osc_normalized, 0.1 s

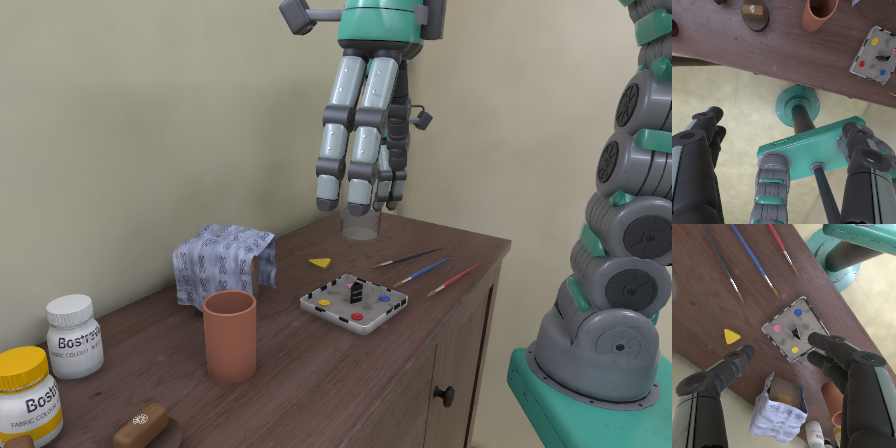R 386 -337 1101, -1 0 -100, -27 96 0, 58, tips 0 -41 146, 12 34 147, -12 34 147. L 436 12 1218, 0 0 -100, -40 -92 0, 126, tips 0 75 145, 12 -74 147, -12 -74 147. Camera 488 391 1302, -5 -94 -33, -100 4 4

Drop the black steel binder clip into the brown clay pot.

[0.018, 0.031, -0.073, 0.004, -0.002, 0.105, 0.14, 0.000, 0.007, -0.003, 0.000, -0.015, -0.003, 0.000, -0.015, -0.003, 0.000, 0.000, 0.000, 0.000, 0.000, 0.000, -1.00, 0.000, 0.000, 0.000, 0.000, 0.000, 0.000, 0.000, 0.000, 0.000]
